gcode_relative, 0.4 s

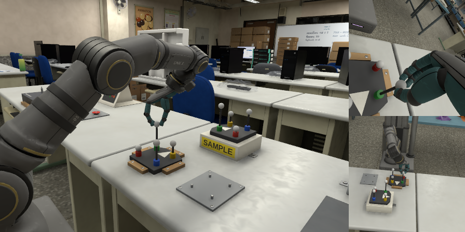R 476 98 107, 0 0 -100, -66 75 0, 13, tips 13 27 104, 18 53 105, 4 51 105. Base. Camera 34 -434 326, 67 69 -28, 72 -69 2

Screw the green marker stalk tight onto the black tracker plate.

G91 G1 X-0.8 Y0.1 Z0.2 A0.2 B-0.3 C-47.2 S0.0
M100 (thumb) 0.1 3.4 -0.4
M100 (index) 0.0 -1.0 0.0
M100 (middle) -0.2 -1.5 -0.3
